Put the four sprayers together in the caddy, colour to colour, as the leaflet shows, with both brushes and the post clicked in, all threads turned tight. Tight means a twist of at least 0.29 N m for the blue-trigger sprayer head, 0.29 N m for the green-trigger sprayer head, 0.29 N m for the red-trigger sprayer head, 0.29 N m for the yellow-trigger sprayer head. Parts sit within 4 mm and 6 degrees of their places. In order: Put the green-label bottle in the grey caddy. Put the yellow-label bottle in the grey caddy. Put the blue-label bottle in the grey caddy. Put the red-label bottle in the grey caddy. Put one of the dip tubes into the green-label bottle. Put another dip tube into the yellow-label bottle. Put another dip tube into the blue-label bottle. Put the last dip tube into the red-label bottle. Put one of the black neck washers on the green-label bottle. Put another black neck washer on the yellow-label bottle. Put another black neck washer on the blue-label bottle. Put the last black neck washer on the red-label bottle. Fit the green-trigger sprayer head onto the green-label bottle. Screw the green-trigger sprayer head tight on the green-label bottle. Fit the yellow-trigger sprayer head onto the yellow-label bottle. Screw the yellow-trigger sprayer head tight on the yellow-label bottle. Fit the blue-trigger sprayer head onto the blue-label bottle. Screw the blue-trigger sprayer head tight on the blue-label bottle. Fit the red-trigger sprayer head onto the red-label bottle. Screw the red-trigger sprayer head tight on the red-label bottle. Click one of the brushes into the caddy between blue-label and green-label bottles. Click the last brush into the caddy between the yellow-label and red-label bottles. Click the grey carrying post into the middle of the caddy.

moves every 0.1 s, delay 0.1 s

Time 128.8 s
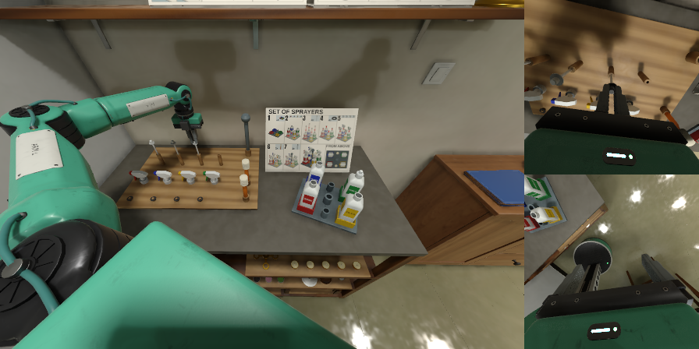C546 R628552271500600500587500451110e629494178 L423620417500600500600500498010e378554336 E529546

L500470498e500490499
L500456498
L503451497
L514452491501500500500
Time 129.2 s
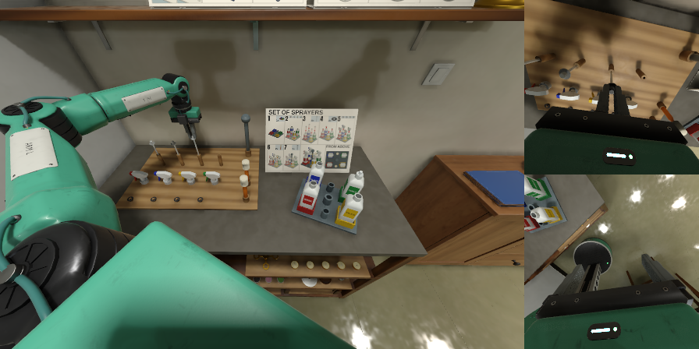C546 R628552271500600500587500451110e630494178 L423610417500600500600500498010e378552336 E529546

L528459483
L539470477501500500500
L545479474501500500500
L548483472502500500500
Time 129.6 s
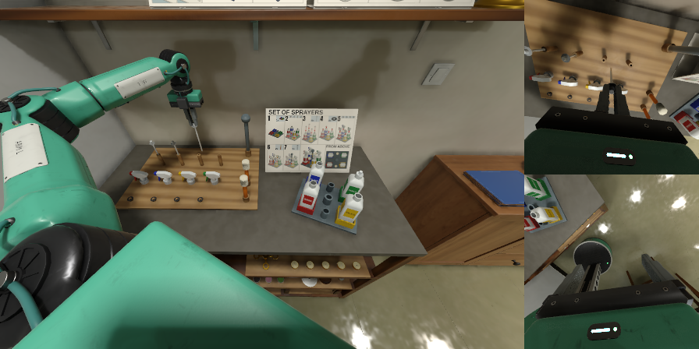C546 R628552271500600500587500451110e630494178 L432594412500600502600500498010e379549336 E529546

L548483472e511491509
L548484472501500500500e515486511
L549484473501500500500
L548484473502500500500
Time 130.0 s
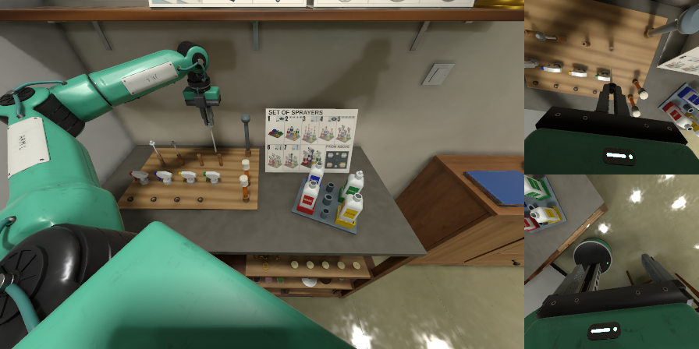C546 R628552271500600500587500451110e630494178 L453587401500600504600500498010e383545339 E529546

L548484473
L548486473
L549489474500500499500
L550492474e530485516
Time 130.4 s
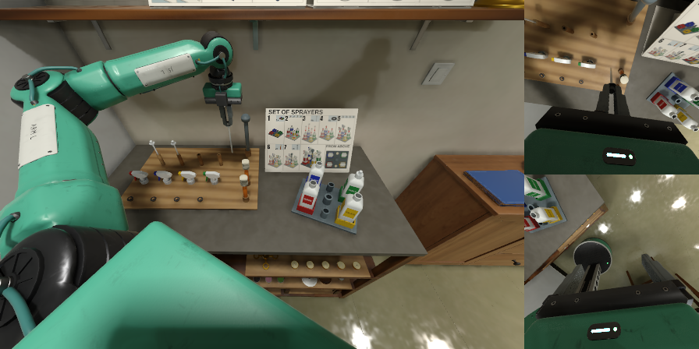C546 R628552271500600500587500451110e629494178 L473581390499600506600501498010e391540345 E529546

L551495473e536484517
L551496473e537485516
L551498473
L550498473
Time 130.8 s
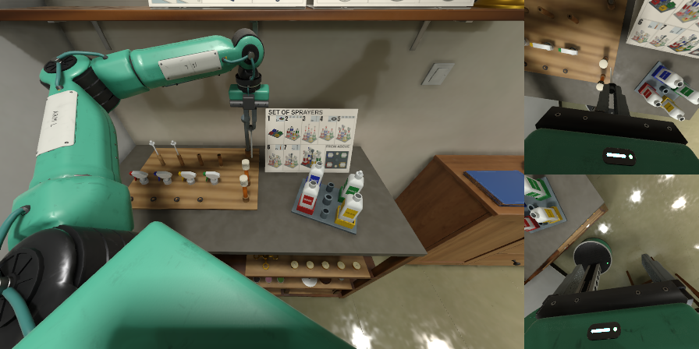C546 R628552271500600500587500451110e629494178 L494579379500600506600500498010e405534352 E529546

L550499473
L550498474e546489511
L551498473e550488509
L550498474e549489506
